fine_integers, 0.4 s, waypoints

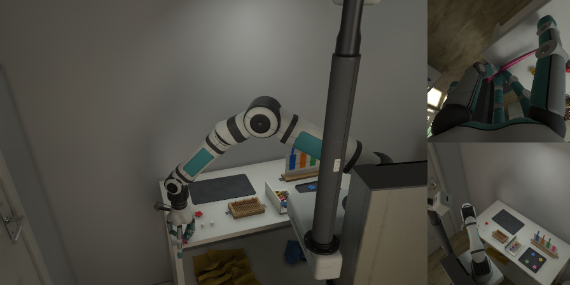R 288 575 827, 0 -1 -100, 20 -98 1, 7, tips 0 -11 147, 94 -30 143, 7 9 147, -7 9 148, -93 -31 143. Base. Camera -689 489 1733, 89 -4 -46, -7 -100 -4
28845,57482,82663,31157,3131,-44,667,0,-1132,14689,9374,-3015,14334,662,882,14687,-696,935,14755,-9304,-3056,14312,0,0,0

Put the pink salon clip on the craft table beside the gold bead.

28833,57428,81377,31259,3148,6,0,0,-588,14380,9369,-3003,14341,293,415,14392,-316,400,14440,-9291,-3062,14320,4,-4,1
